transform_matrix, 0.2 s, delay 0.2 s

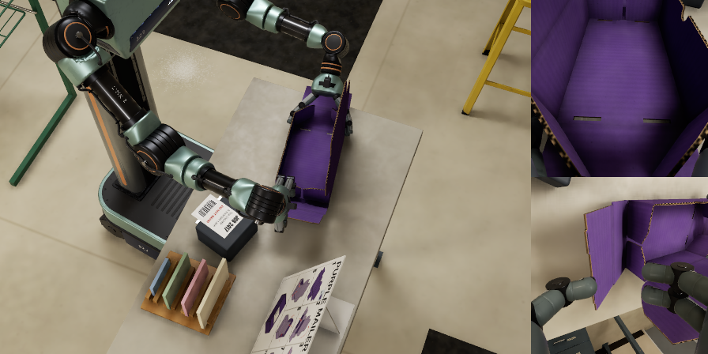R 615 -189 148, -7 51 -86, -32 80 50, 38, tips 0 -28 129, 12 27 130, -12 27 130. L 538 126 36, 27 -82 -50, -95 -30 -2, 126, tips 0 86 139, 12 -85 139, -12 -77 145. Base. Camera 1075 -945 1767, -29 42 -86, 85 52 -3
right matrix: -0.945 -0.320 -0.069 0.615 -0.309 0.805 0.506 -0.189 -0.107 0.500 -0.860 0.148; gripper: 0.038; thumb: 0.000 -0.028 0.129; index: 0.012 0.027 0.130; middle: -0.012 0.027 0.130
left matrix: 0.137 -0.953 0.269 0.538 -0.478 -0.302 -0.825 0.126 0.868 -0.016 -0.497 0.036; gripper: 0.126; thumb: 0.000 0.086 0.139; index: 0.012 -0.085 0.139; middle: -0.012 -0.077 0.145
base: 0.000 0.000 0.000

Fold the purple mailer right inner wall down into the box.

right matrix: -0.949 -0.307 -0.070 0.630 -0.305 0.839 0.450 -0.234 -0.080 0.448 -0.890 0.116; index: 0.012 0.028 0.131; middle: -0.012 0.028 0.131
left matrix: 0.138 -0.953 0.268 0.538 -0.478 -0.301 -0.825 0.126 0.868 -0.014 -0.497 0.035; thumb: 0.000 0.075 0.145; middle: -0.012 -0.059 0.151
